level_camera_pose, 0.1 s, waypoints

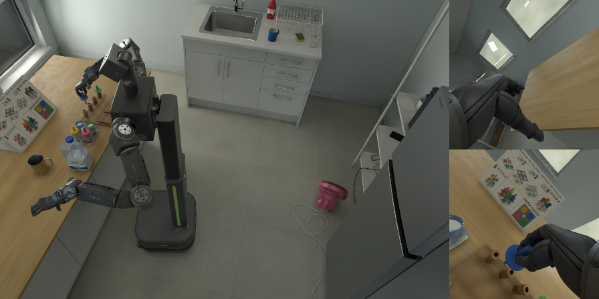R -855 1429 1603, 0 100 1, -100 0 2, 5, tips 13 30 104, 20 50 105, 5 47 105, -8 36 47, -18 35 42. L -722 1292 694, -32 94 -8, 91 34 25, 81, tips 12 8 104, 18 -87 105, 3 -88 106, -10 -88 102, -24 -87 86. Base. Camera 1611, 4 77 64, 100 -5 0
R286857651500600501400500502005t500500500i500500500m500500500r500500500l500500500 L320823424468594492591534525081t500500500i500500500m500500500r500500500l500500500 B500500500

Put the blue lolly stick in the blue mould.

R285857634500600500400500502000t501509497i499494498m501497499 L320823424467594492591534525081i500499500l500499500
